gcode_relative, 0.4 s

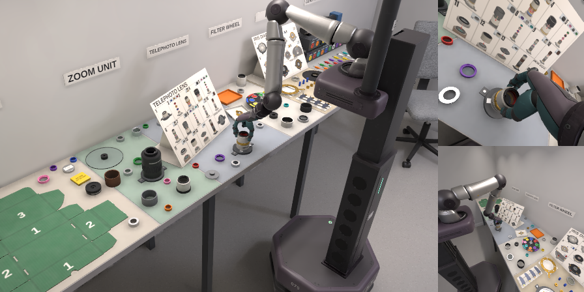R 399 241 71, 0 2 -100, 99 12 0, 46, tips 16 14 125, 24 75 126, 6 75 126, -10 43 55, -22 42 51. Base. Camera -526 1434 1056, 55 -61 -57, -73 -68 3

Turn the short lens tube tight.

G91 G1 X-0.4 Y-1.4 Z-0.1 A0.1 B0.0 C-45.9 S31.6
M100 (thumb) -1.6 -0.8 -0.3
